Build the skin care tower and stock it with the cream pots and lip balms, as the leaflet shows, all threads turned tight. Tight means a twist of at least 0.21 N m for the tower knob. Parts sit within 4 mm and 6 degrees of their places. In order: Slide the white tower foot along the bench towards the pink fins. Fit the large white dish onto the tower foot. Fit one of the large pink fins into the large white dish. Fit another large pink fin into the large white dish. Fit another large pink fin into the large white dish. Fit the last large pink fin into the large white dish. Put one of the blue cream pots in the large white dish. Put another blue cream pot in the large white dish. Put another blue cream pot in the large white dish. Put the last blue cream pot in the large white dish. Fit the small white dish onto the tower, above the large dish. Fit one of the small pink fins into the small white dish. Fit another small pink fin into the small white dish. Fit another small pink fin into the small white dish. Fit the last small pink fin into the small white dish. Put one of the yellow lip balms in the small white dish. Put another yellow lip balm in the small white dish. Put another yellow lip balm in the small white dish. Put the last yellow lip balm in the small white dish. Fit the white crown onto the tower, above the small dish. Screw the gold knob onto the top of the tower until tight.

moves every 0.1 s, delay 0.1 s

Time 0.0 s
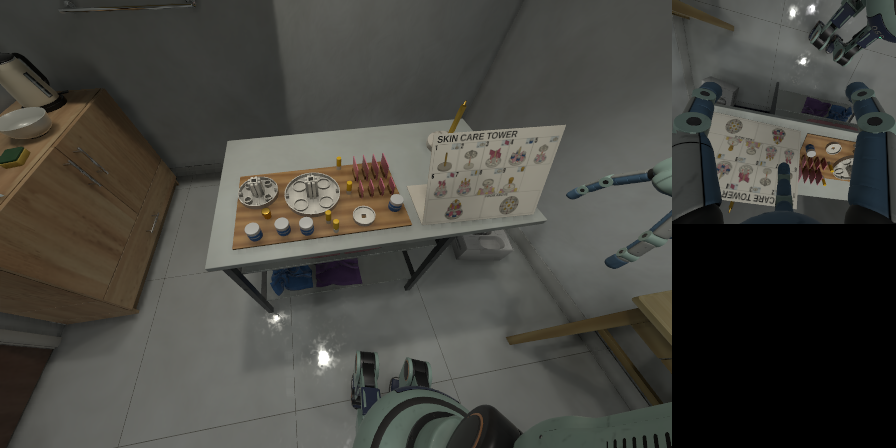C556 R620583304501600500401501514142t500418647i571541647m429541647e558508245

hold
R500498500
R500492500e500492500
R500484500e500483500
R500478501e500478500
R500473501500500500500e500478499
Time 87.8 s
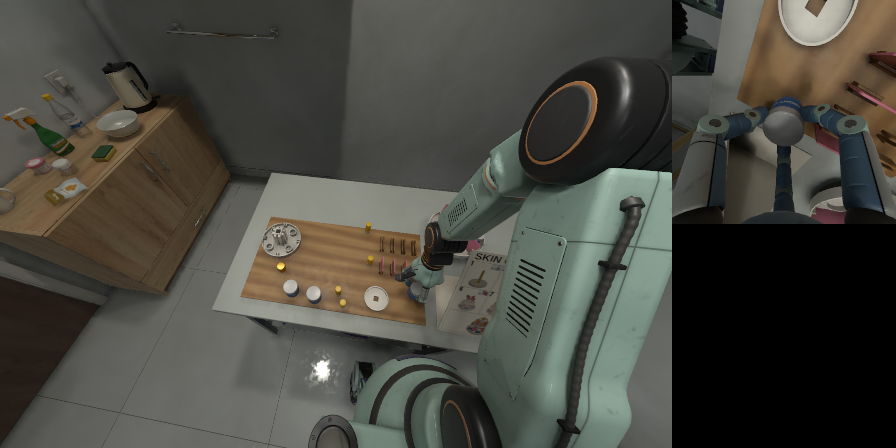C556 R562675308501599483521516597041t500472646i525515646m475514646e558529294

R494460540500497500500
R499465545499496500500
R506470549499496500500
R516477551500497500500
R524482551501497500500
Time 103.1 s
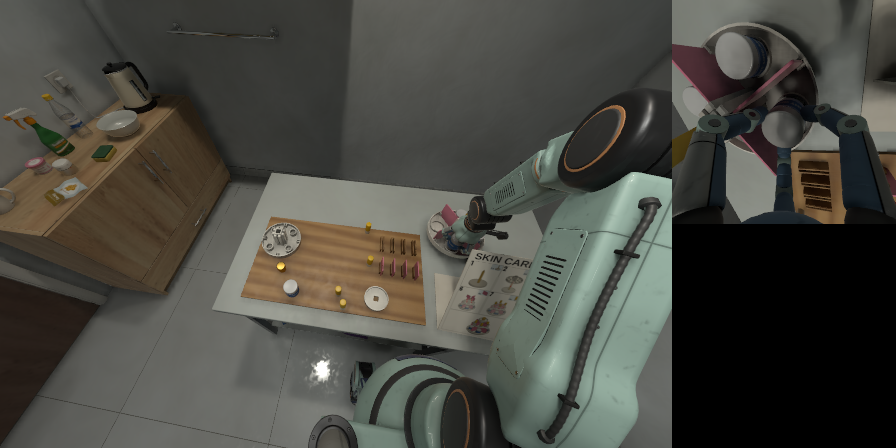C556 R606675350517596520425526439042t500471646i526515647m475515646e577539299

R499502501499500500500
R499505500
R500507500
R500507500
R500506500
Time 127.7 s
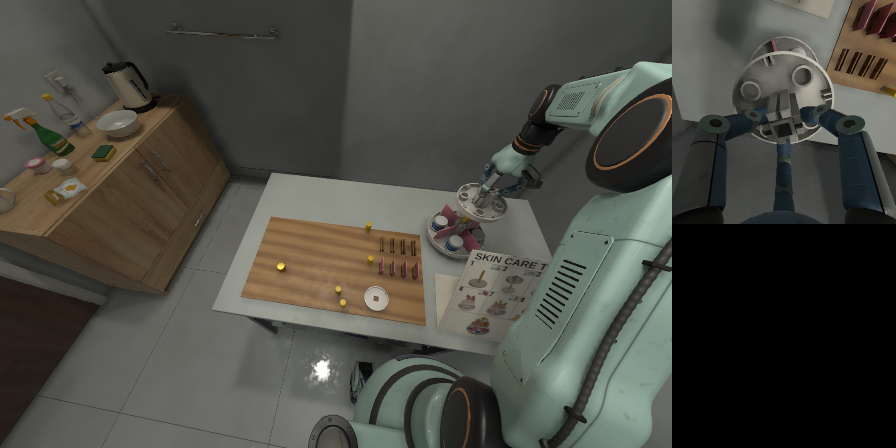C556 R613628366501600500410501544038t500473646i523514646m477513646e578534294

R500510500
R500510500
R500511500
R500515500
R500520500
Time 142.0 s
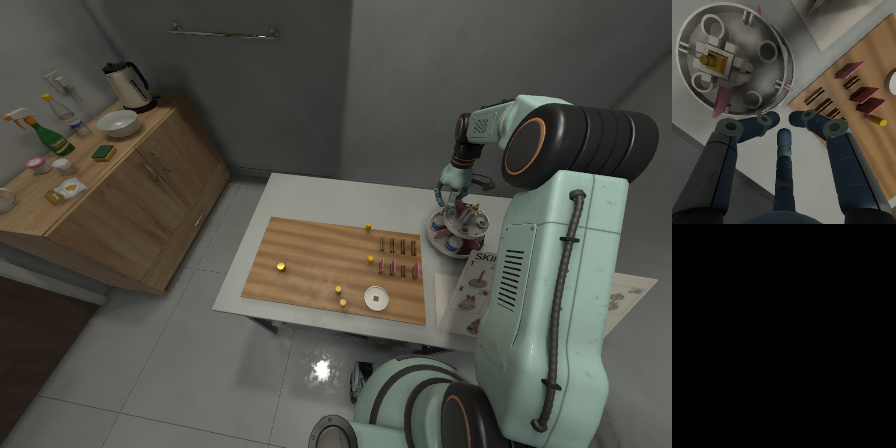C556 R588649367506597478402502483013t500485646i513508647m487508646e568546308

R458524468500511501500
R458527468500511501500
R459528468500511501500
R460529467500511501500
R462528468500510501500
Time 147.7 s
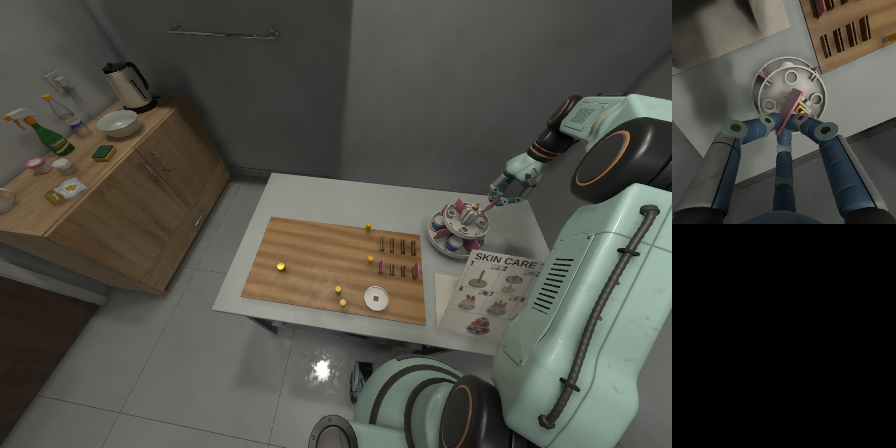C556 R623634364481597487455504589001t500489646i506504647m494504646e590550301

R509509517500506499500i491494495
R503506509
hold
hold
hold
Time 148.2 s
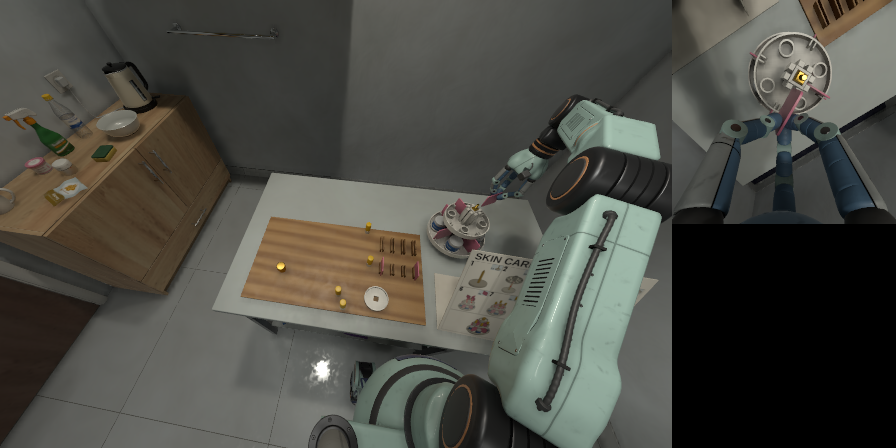C556 R628638371481597489467504594001t500489647i506504647m494504646e595561306

R500500501
hold
hold
hold
R501500500501501502500
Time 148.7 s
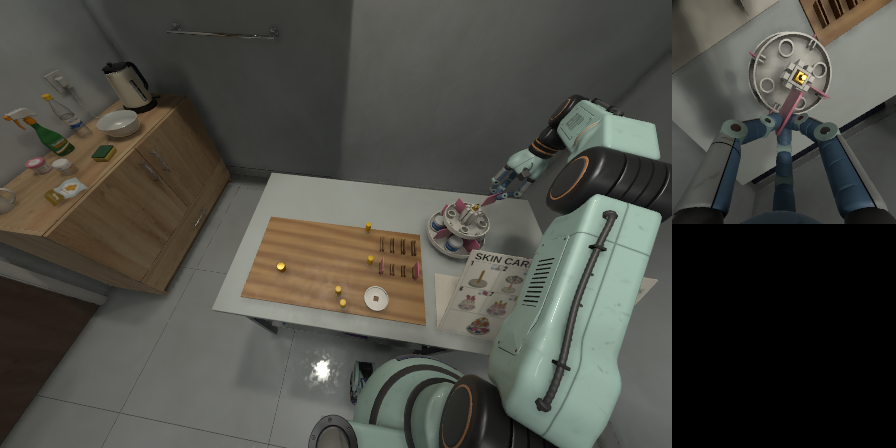C556 R628638372481598489467504594001t500489647i506504647m494504646e595561306

R502500501502501503500
R501503500
R500506500500500501500
R500509500
R500512500
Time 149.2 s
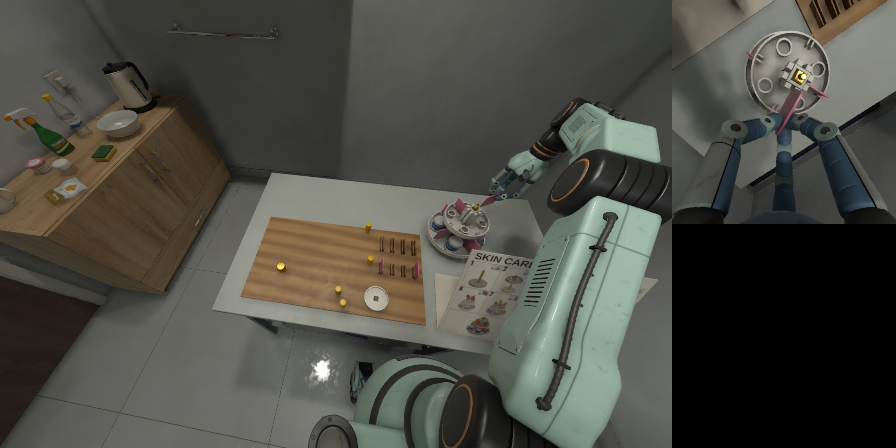C556 R628639372478597491467502594001t500489647i506504647m494504646e596562306

R500517500
R499523499
R499524499
R499522500
R499517500
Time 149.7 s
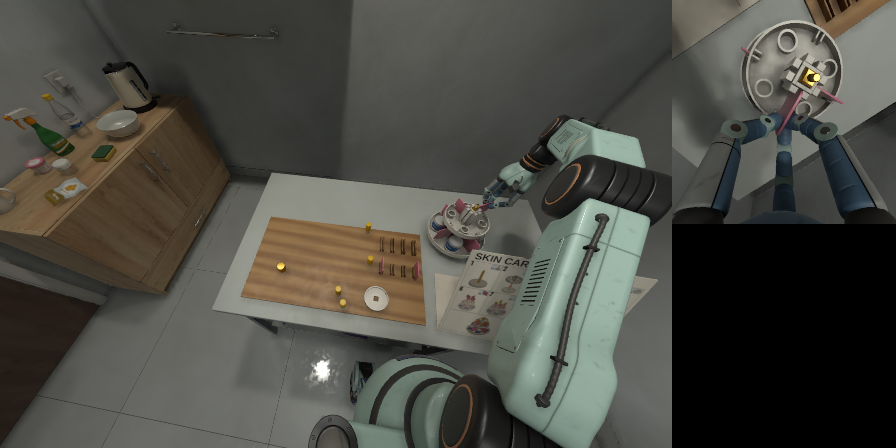C556 R628650371478597490467502594001t500489647i506504647m494504646e596566307

R499513500
R500510500
R500509500
R500506500
hold
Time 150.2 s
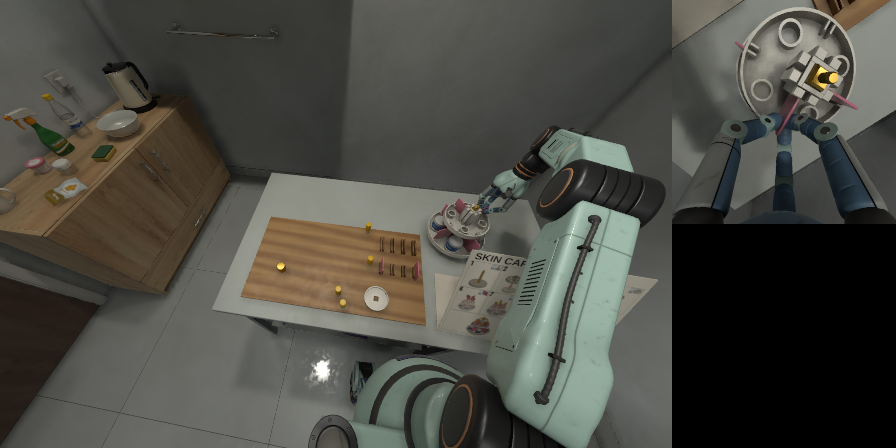C556 R628657371478597490467502594001t500489647i506504647m494504646e597569308

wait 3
Rt500504499i495497498m504498498
Rt500501500i499500500m501500500
Rt500498500i502501500m498501500
Rt500496499i504502499m496502499
Rt500495499i504502499m496502499
hold
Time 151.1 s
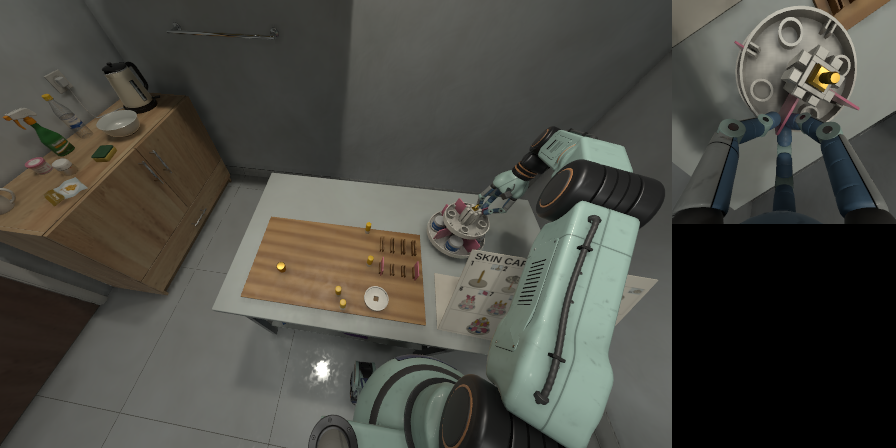C556 R628657371478597491467502594007t500486646i508505647m491506646e597569308

Rt500500501i504502500m497502500
Rt500501500
hold
Rm499500501
hold
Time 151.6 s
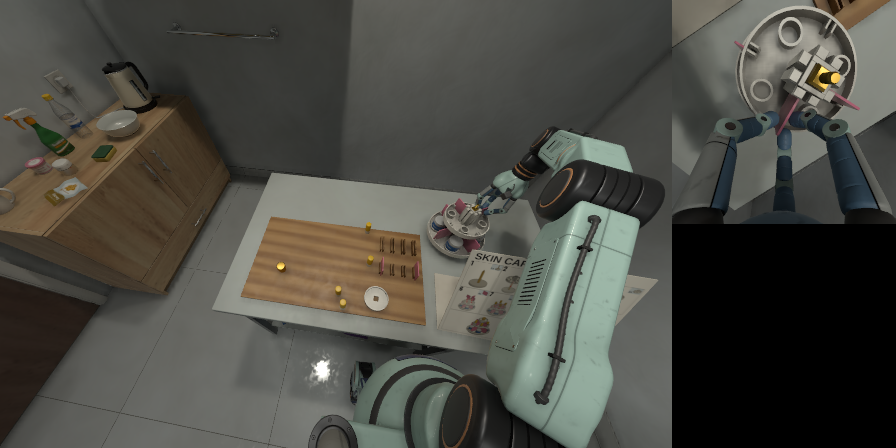C556 R628657371478597491467502594013t500485646i512508646m488508646e597569308

hold
R500492500
R499483500500501500500
R497476499500503500500
R493474497500506500500
R484471494500514499500
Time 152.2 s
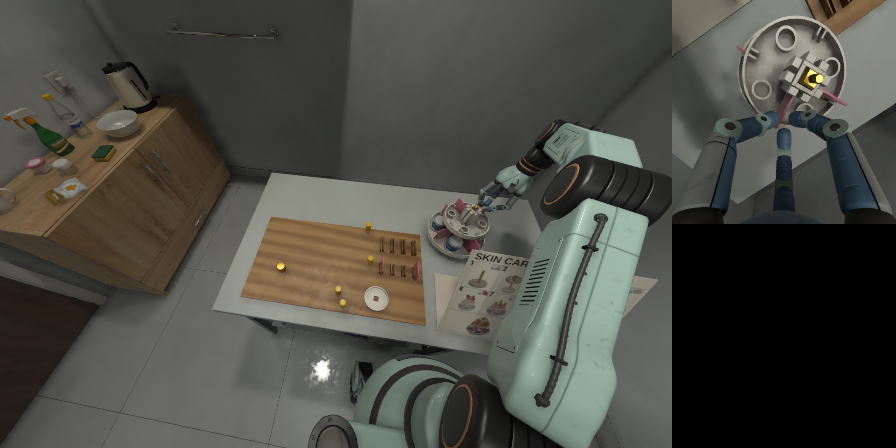C556 R627650371478597491469502595014t500485646i513508647m487508647e596565307

R473468490500522499500
R463472486500530499500
R455479484500536499500
R449489482499538499500
R444498481499538499500
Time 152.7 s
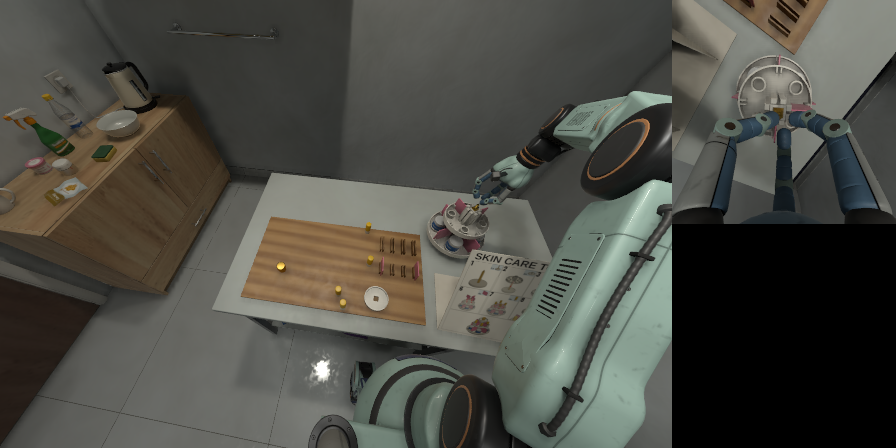C556 R611636366479598503515501599014t500485646i513508647m487508647e584539296

R442507482499536499500
R442514483498534499500
R443519484498531499500
R445521484498529499500
R445522484498529500500
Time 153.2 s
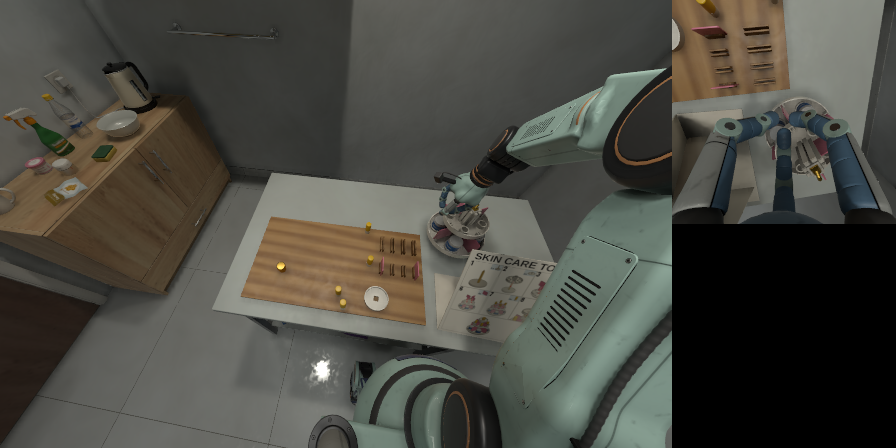C556 R580641356487598513573500569014t500485646i513508647m487508647e567523285

R446524484499529500500
R446526484499530499500
R447526484498529499500
R447528484498528500500
R450529485499526500500
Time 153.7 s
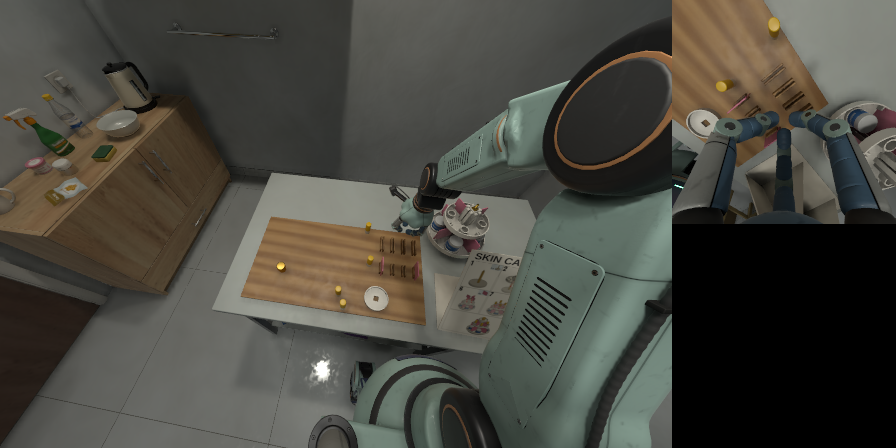C556 R550654348497599515598500520014t500485646i513508647m487508647e552523286

R455529487499521500500
R461526489500515501500
R473519493500509501500
R483513496
R492507498500502500500
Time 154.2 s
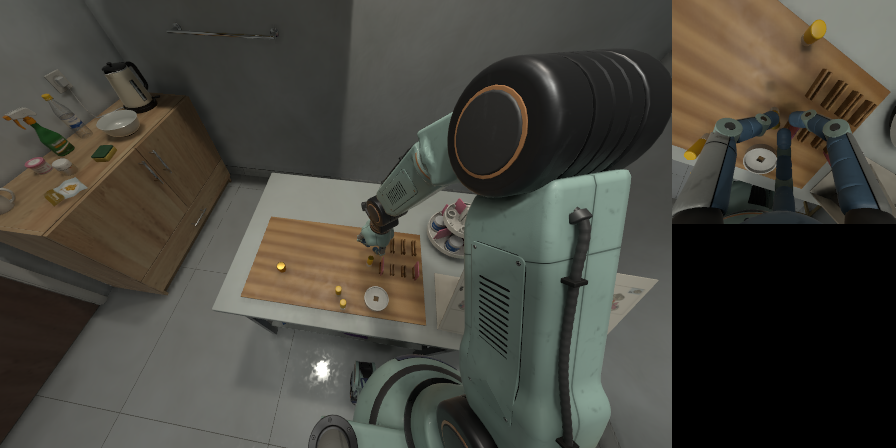C556 R528668341502599514599500487014t500485646i513508647m487508647e538529293

hold
R500500500
hold
B499499500
B496495500
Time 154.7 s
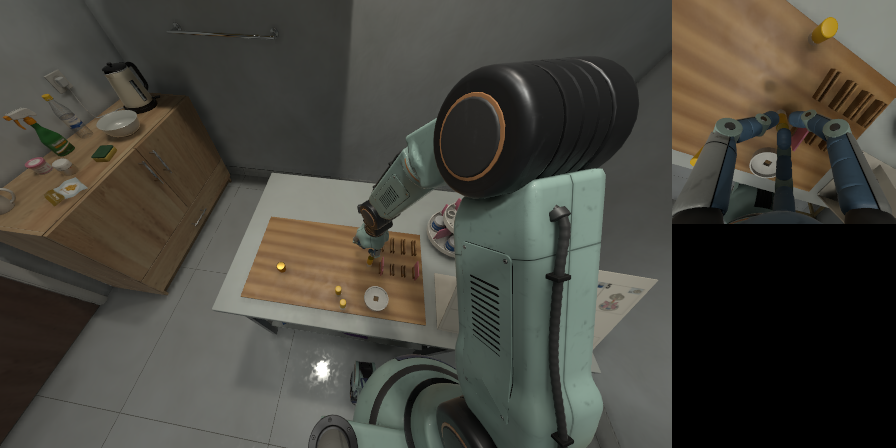C556 R526670341502599514599500485014t500485646i513508647m487508647e536530294

B489487500
B483479500
B479475500
B479474500
B482478499
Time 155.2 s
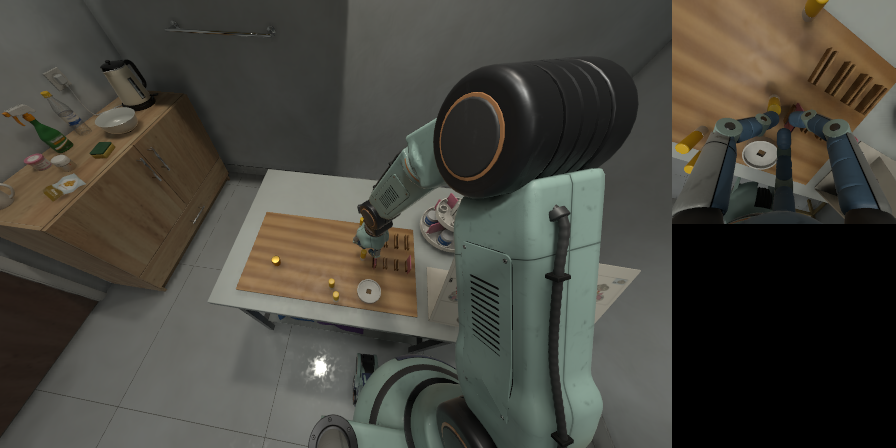C556 R526670341502599514599500485014t500485646i513508647m487508647e536531294

R499500501 B488486499
B495495500
hold
hold
hold
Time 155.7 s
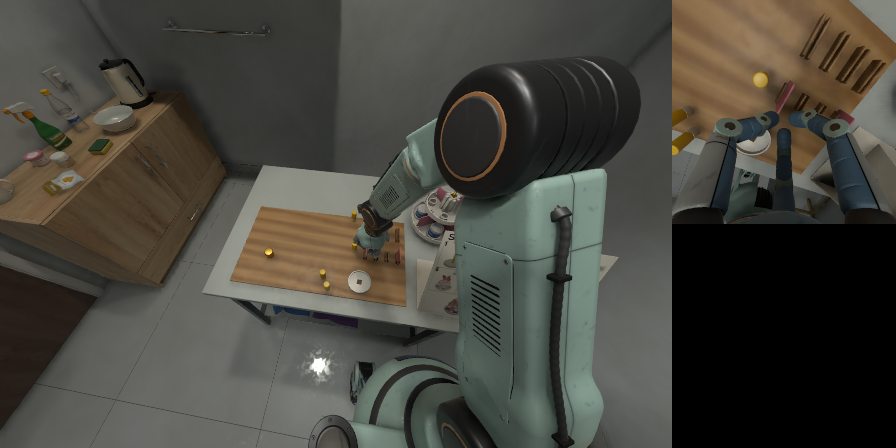C556 R526670341502599514599500485014t500485646i513508647m487508647e536530294

hold
hold
hold
R499499500
R497494500
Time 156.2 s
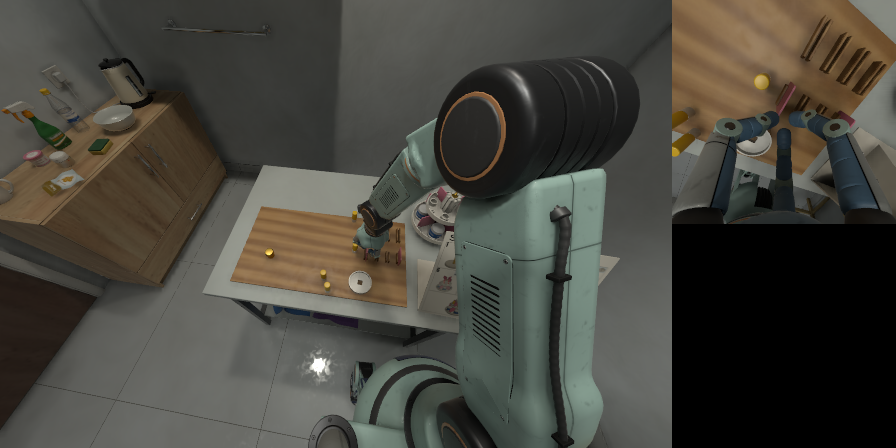C556 R526670341502599514599500485014t500485646i513508647m487508647e536530294

R494489500
R491491499
R489497498
R491505498
R495512498
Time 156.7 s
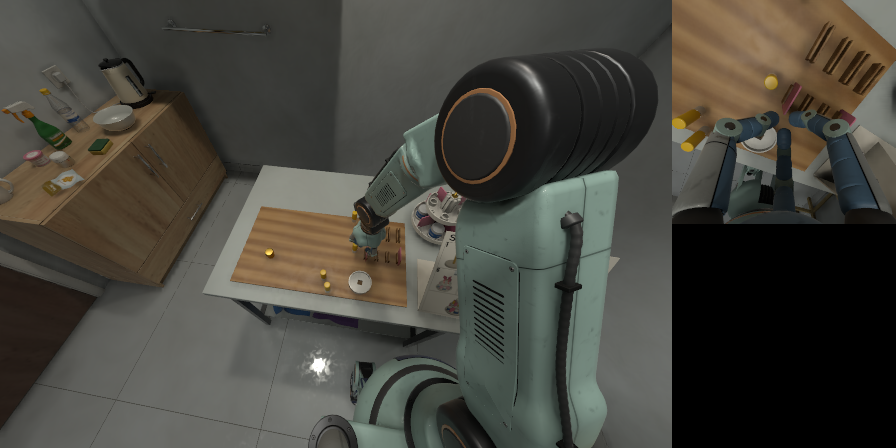C556 R522666340502599514599500485014t500485646i513508647m487508647e535528292

R504517500
R512519501
R513516502
R511511502
R506505501
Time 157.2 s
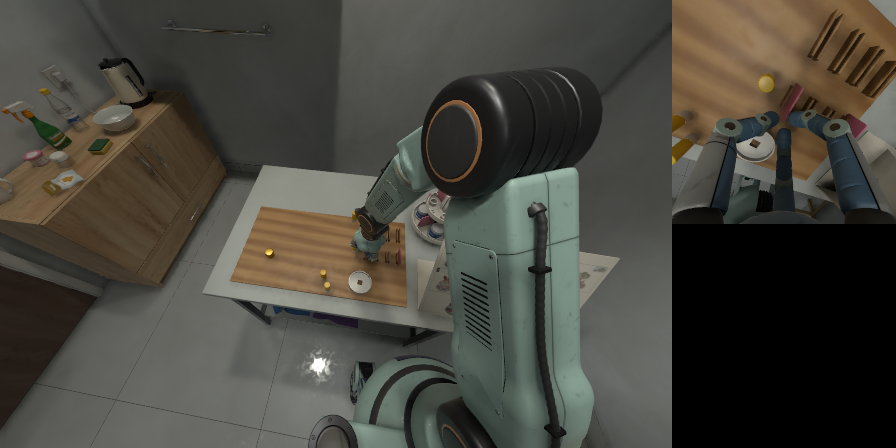C556 R524675340502599514599500485014t500485646i513508647m487508647e534534297

hold
hold
hold
hold
R500508500t500496500i504502500m496502499
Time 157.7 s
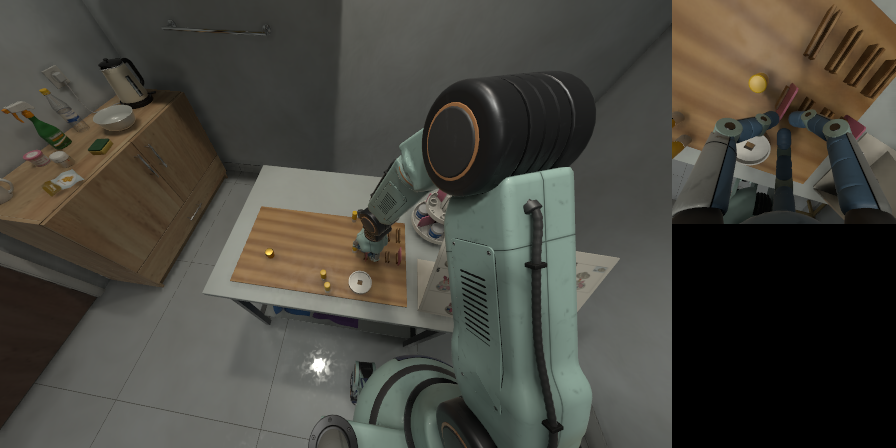C556 R526676340502599514599500486014t500485646i513508647m487508647e535534298

R501515500500499500500
R501517500m496502500
R501514500
hold
R500502500
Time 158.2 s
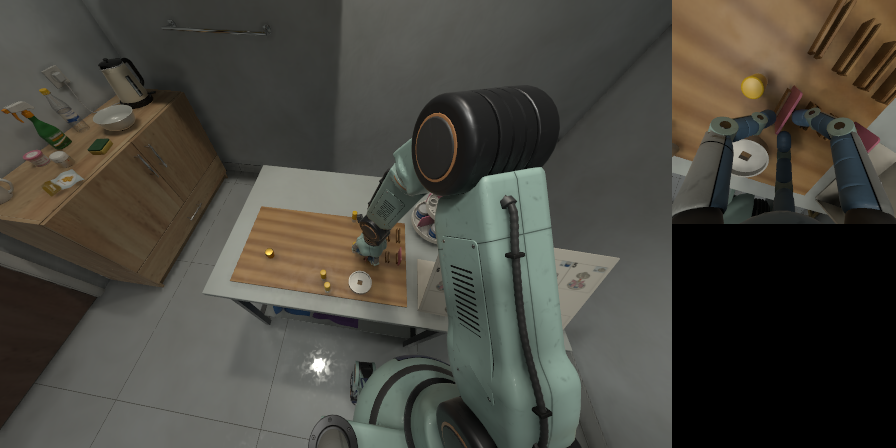C556 R526683340502599514599500486022t500481646i516510647m483510647e534539302

hold
hold
Rt500504500i496497500m504498500
hold
Rt500504500i496497500m505497500
Rt500504500i495497500m505497500
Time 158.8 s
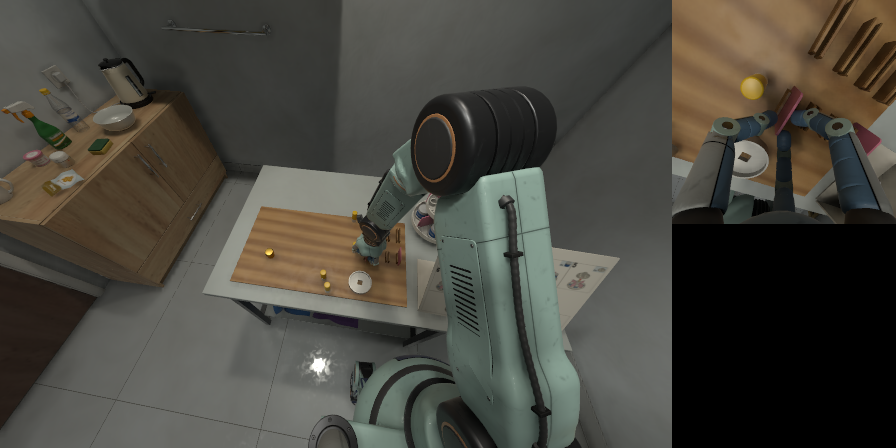C556 R526683340502599514599500486017t500484646i514508647m485509647e534540303

Rt500504500i495498500m505497500
Rt500504501i495498500m505497500
Rt500504501i495497500m505497500
Rt500499500i495497500m505497500
Rt500502499i498498499m502498499
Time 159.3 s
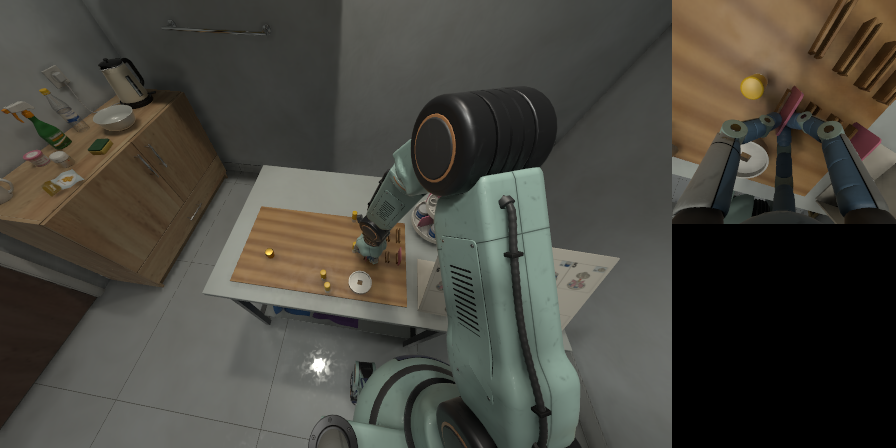C556 R526683340502599514599500486005t500489647i508505647m491505647e534540303

Rt500506497i495496496m506496496
Rt500510496i492495494m508495494
hold
hold
R500492500i493494495
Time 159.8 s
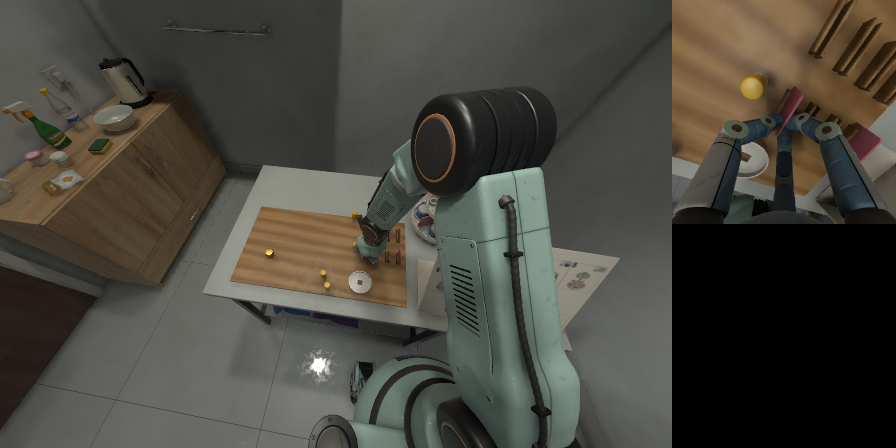C556 R526683340502599514599500486001t500490647i506505646m494504647e534540303

R500484500
R500483499
R500486499
R503487501500499501500m508495495
R508486503500497501500
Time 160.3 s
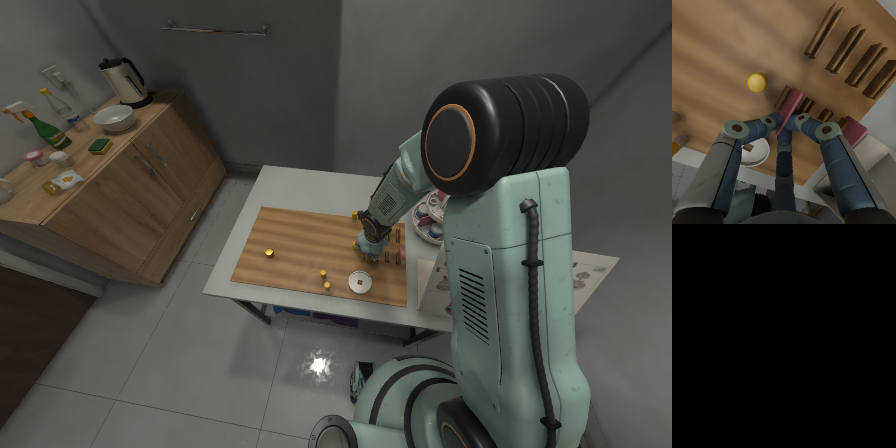C556 R526676340502599514599500486001t500490647i506504646m494504646e535535299

R518478506500493500500
R528471508499490500500
R538466511499489501500
R545466515500489501500
R550467518500489501500
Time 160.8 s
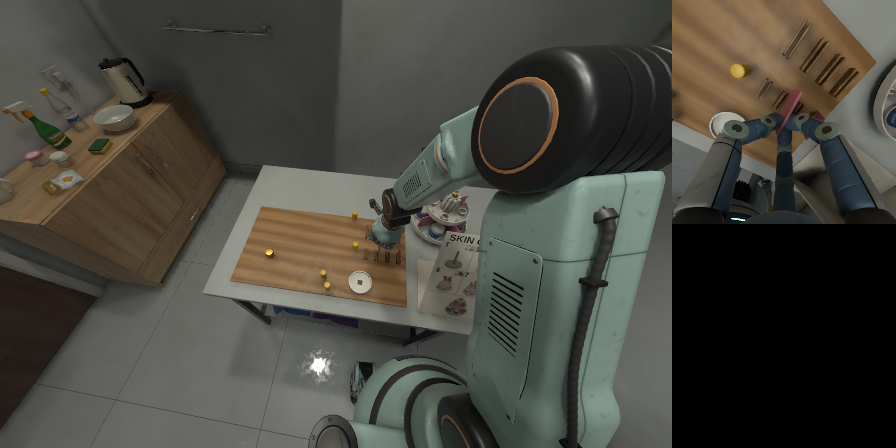C556 R538663344499599514600501500001t500490647i506504646m494504646e545527291

R551469518500490500500
R552470518500491500500
R553472518500492500500
R554473518500492500500
R555475517500492500500
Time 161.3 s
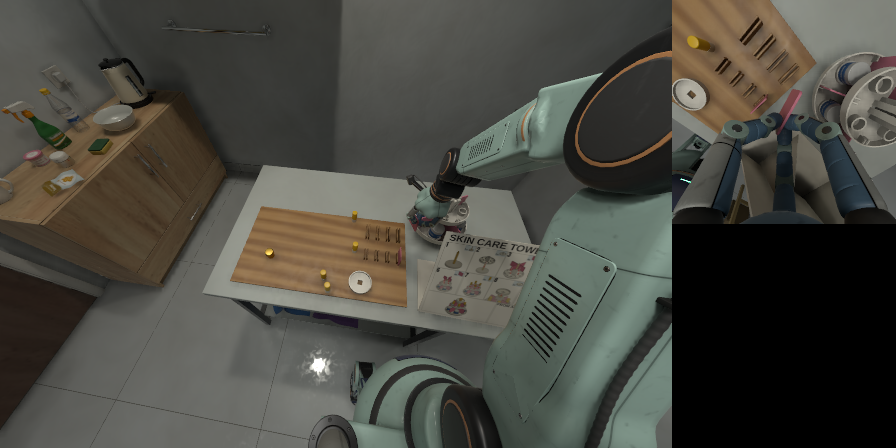C556 R566646354495599513598503517001t500490647i506504646m494504646e559522285

R556479516500492500500
R556483516500493499500
R552491514500494499500
R547497512500496500500
R535502510500498500500
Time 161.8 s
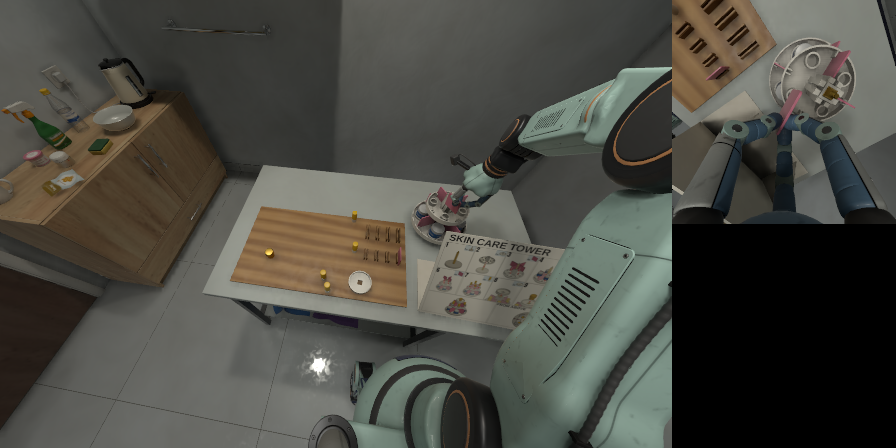C556 R596636362493599512595503531001t500490647i506504646m494504646e572527288

R521504507500499499500
R509503503
R502501501
hold
hold
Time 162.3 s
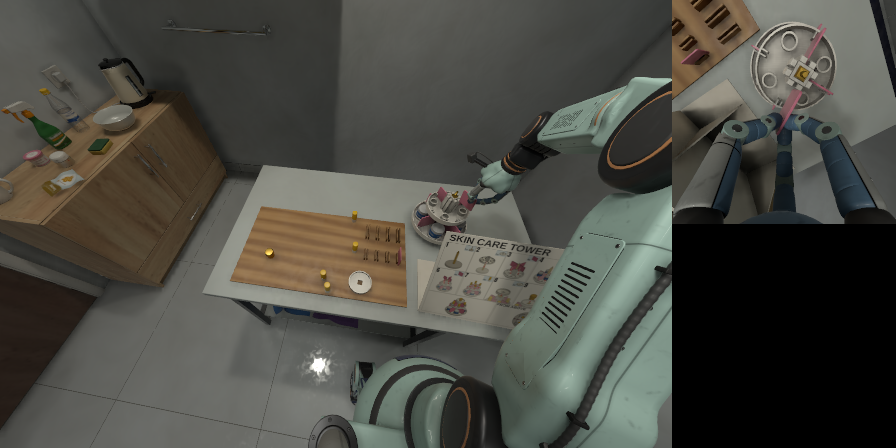C556 R607637365493599512594503533001t500490647i506504646m494504646e578531291

hold
R500500500502501502500
R500500500504502504500
R500503500503502503500
R501506500
R500509500
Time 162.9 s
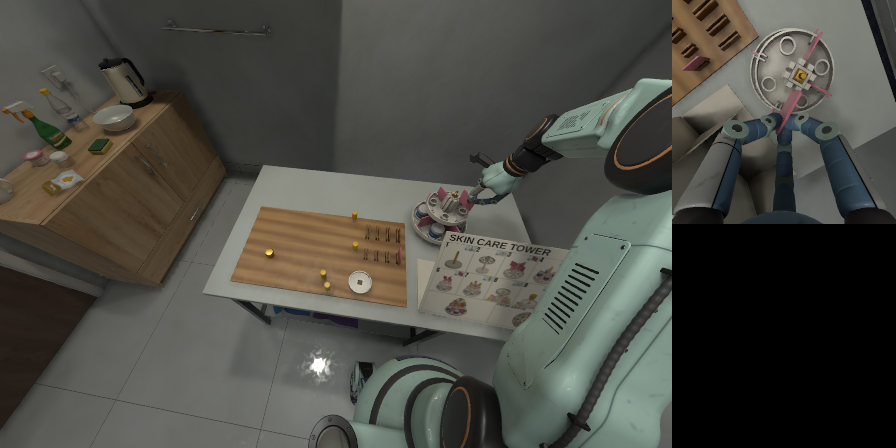C556 R607637366490598516595505531001t500490647i506504646m494504646e578531290

R500512500
R500518501
R500523501
R500524501
R500521501
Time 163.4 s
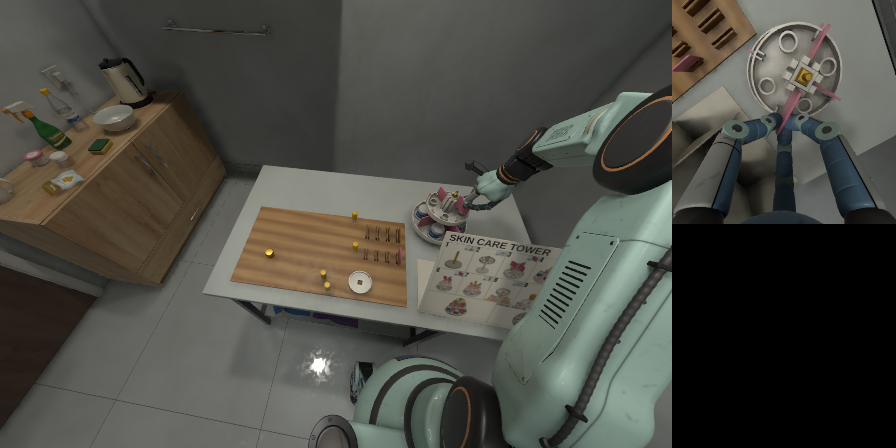C556 R607646366490598516595505531001t500490647i506504646m494504646e580534293

R499517500
R499513500
R500511500
R500509501i493495496
R500505500
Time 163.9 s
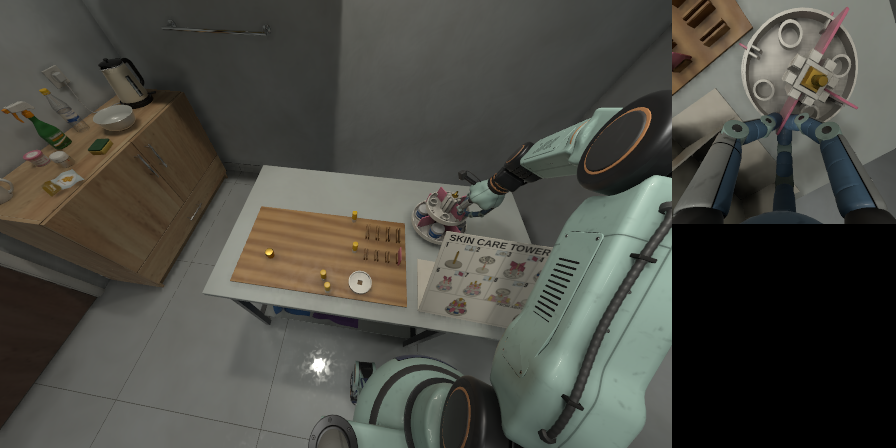C556 R607655366490598516595505531001t500490647i506504646m494504646e581538297

R500502500
hold
hold
hold
Rt500504498i496497498m504497498
Rt500501500i499500500m501500500
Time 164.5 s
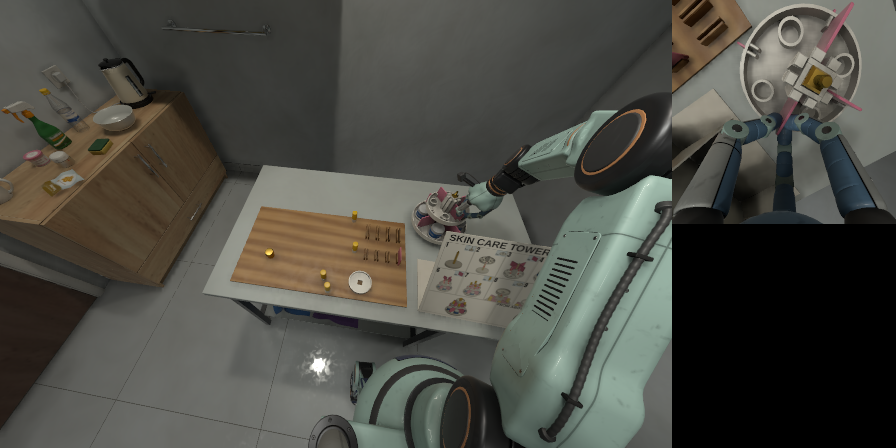C556 R607656366490598516595505531001t500490647i506504646m494504646e582539297

Rt500498500i502501500m498501500
Rt500496500i504502500m496502500
Rt500495499i504502499m496502499
hold
Rt500499500i503501500m497501500
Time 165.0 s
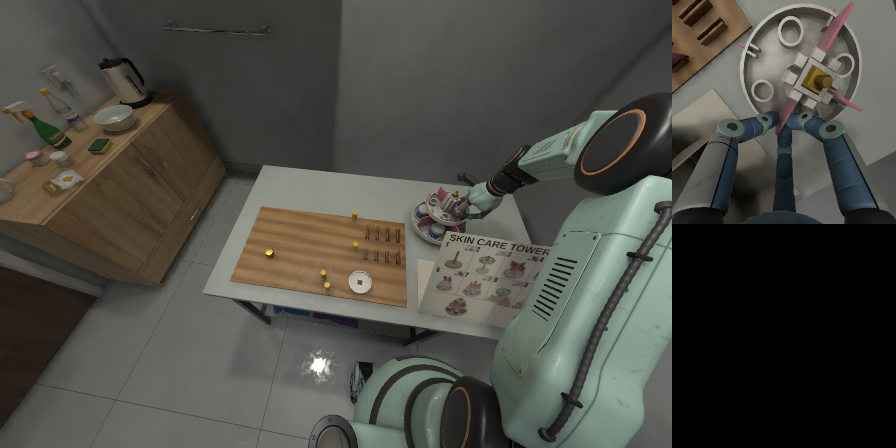C556 R607656366490598516595505531009t500485647i509506646m490507646e582539297

Ri503501501
Rt500501500m498500501
hold
hold
R500493500
R500485500
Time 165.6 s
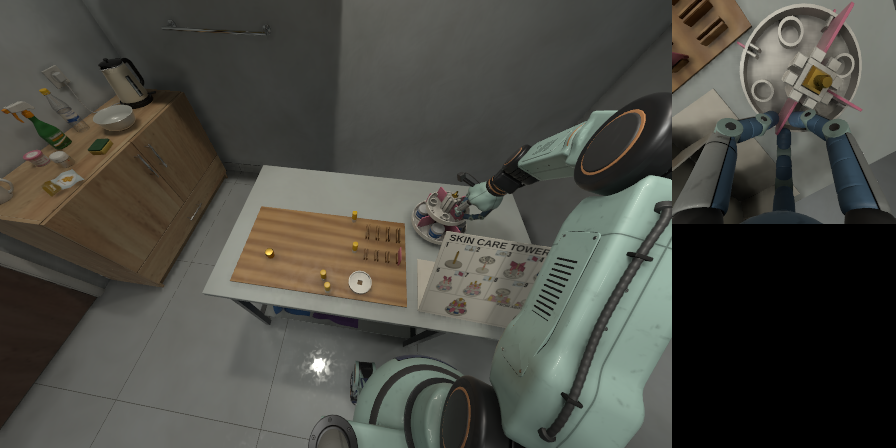C556 R607656366490598516595505531013t500485647i512507646m487507647e582539297

R498480499
R494479498
R487478495500501500500
R478478492499503499500
R467483489499505499500
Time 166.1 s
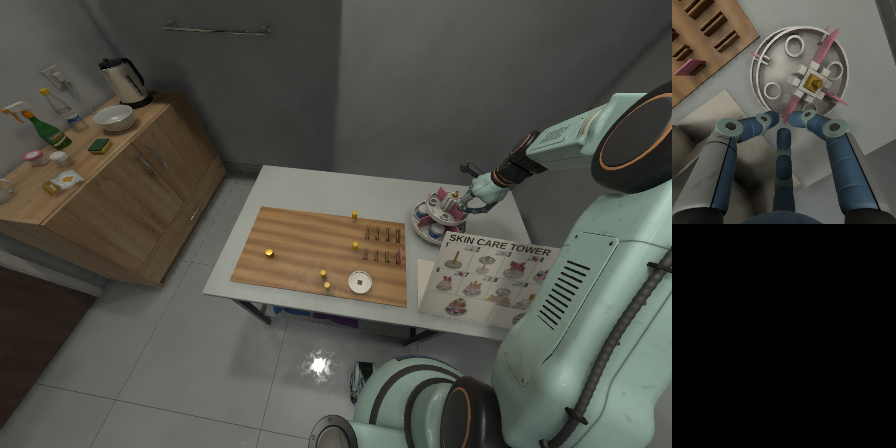C556 R602645365490598516595505529013t500485647i512507647m487507647e578533293

R459490487498506499500
R453501488497509499500
R449512488497512499500
R450521488497514498500
R453527486496514498500
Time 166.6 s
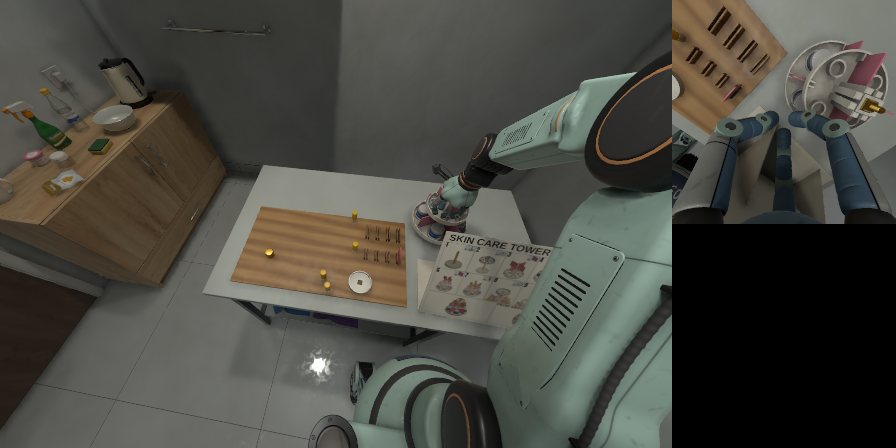C556 R578645358496599514599503513014t500485647i513507647m487507647e565525287

R459531485496513499500
R464534482497513499500
R471538477498511499500
R478539473498508500500
R486536471498505500500
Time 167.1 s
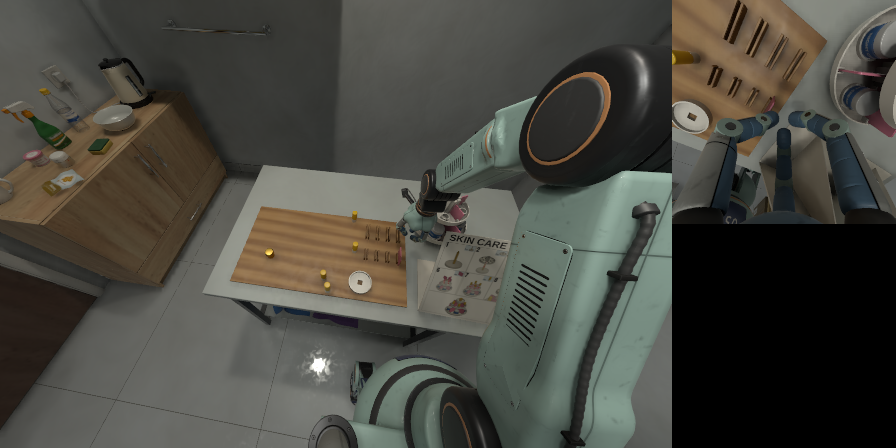C556 R559663347501600509599500490014t500485647i513507647m487507647e556528293

R493531472499503500500
R498522479
R500514486
R500507493
R500502498
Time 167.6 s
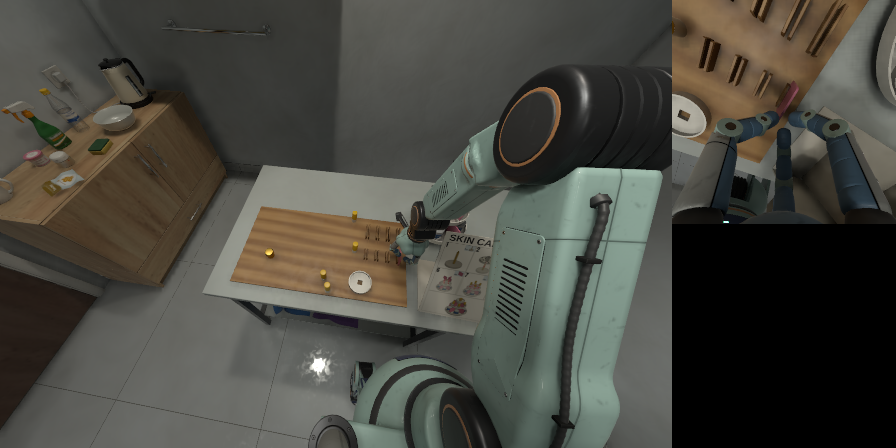C556 R556676336501600507599500486014t500485647i513507647m487507647e554533299

hold
hold
hold
R500508499t500496500i504502500m496503500
R500515499
R500516500i504502500
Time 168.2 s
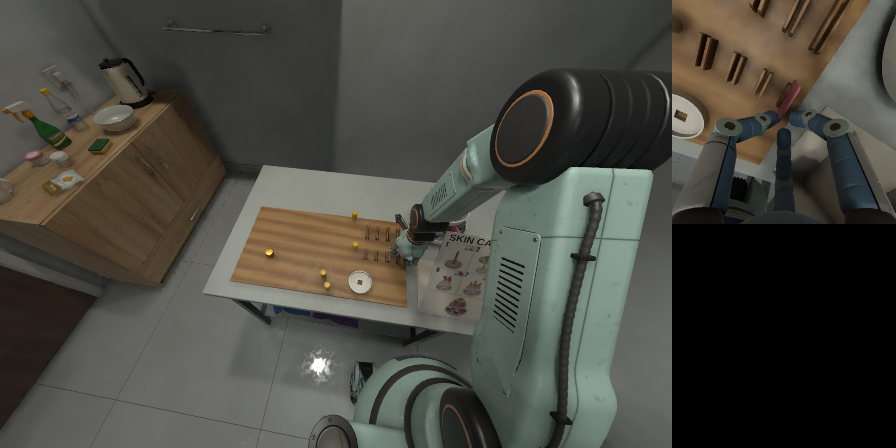C556 R556679335501600507599500486017t500483647i514508646m486508647e554534300

R500512500m498501500
R500507500
hold
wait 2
Rt500505500i496498500m504497500
hold
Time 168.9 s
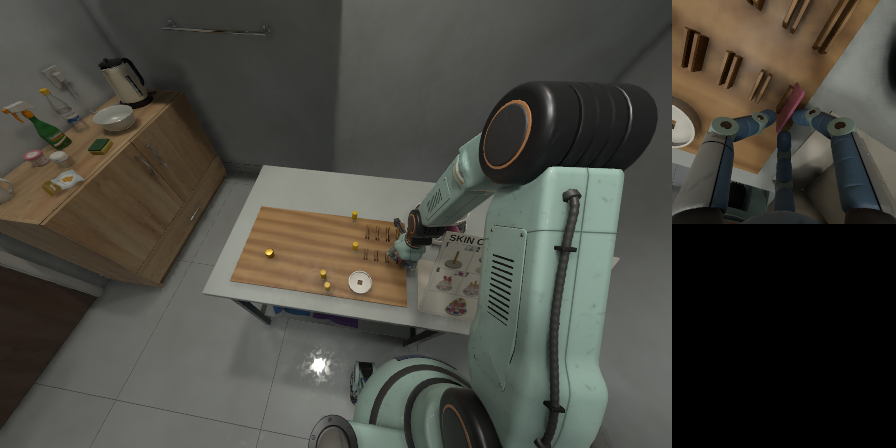C556 R556683335501600507599500486023t500481647i517510647m483510647e554538303

Rt500505500i496497500m505497500
Rt500505500i496497500m505497500
Rt500505500i496497500m505497500
Rt500505500i495498500m505497500
Rt500501500i495497500m505497500
